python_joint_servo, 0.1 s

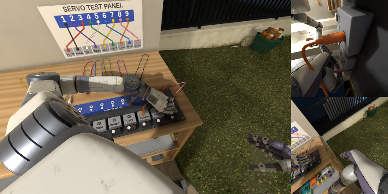R joints 14 67 -25 128 -91 40 -130, 425 -143 107, -21 82 -53, 98 15 -15, 96, tips 15 -12 123, 21 106 124, 4 106 125, -13 107 122, -28 104 102. L joints 16 70 -38 120 -56 31 43, 461 175 43, 76 -42 -50, 46 89 -5, 1, tips 17 -35 106, 18 -58 108, 6 -45 62, -10 -43 56, -22 -42 51. Torso joints 618. Base. Head 40 50. Camera 108 49 525, 49 41 -77, 64 -77 0
right.servo_j([0.243, 1.174, -0.433, 2.227, -1.589, 0.701, -2.261])
right.gripper.move(0.096)
right.move_thumb(0.015, -0.012, 0.123)
right.move_index(0.021, 0.106, 0.124)
right.move_middle(0.004, 0.106, 0.125)
right.move_ring(-0.013, 0.107, 0.122)
right.move_little(-0.028, 0.104, 0.102)
left.servo_j([0.279, 1.230, -0.670, 2.093, -0.981, 0.533, 0.757])
left.gripper.move(0.001)
left.move_thumb(0.017, -0.035, 0.106)
left.move_index(0.018, -0.058, 0.108)
left.move_middle(0.006, -0.045, 0.062)
left.move_ring(-0.010, -0.043, 0.056)
left.move_little(-0.022, -0.042, 0.051)
torso.move(0.618)
base.move(0.000, 0.000, 0.000)
head.move(0.696, 0.874)

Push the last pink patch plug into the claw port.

right.servo_j([0.244, 1.172, -0.434, 2.225, -1.590, 0.702, -2.261])
left.servo_j([0.278, 1.228, -0.670, 2.089, -0.981, 0.535, 0.753])
left.gripper.move(0.005)
left.move_thumb(0.017, -0.031, 0.106)
left.move_index(0.018, -0.062, 0.108)
left.move_ring(-0.010, -0.044, 0.055)
left.move_little(-0.021, -0.042, 0.051)
head.move(0.694, 0.873)
